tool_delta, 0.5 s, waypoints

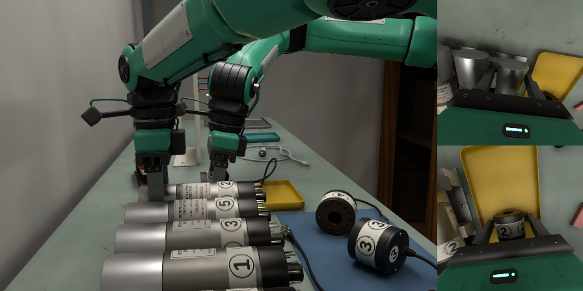R -18 243 716, -20 98 0, -7 -1 100, 78. L -100 214 584, 0 100 0, -5 0 100, 67. Camera 269, -1 21 98, 100 3 0

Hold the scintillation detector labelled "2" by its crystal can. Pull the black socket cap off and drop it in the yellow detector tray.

R500500464 L500499464500500500500
